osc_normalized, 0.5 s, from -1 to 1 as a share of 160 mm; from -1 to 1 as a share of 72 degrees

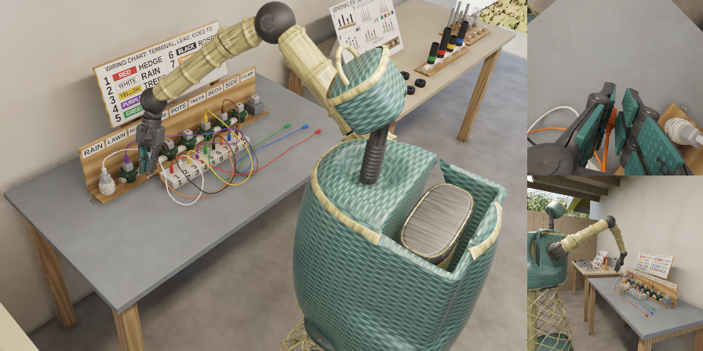R 803 9 182, -12 37 -92, 94 33 1, 12. Base. Camera -266 944 1355, 41 -64 -65, -82 -58 5

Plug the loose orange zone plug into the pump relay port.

[0.056, -0.631, 0.145, -0.173, -0.091, 0.211, 1.00, 0.000, 0.000, 0.000]
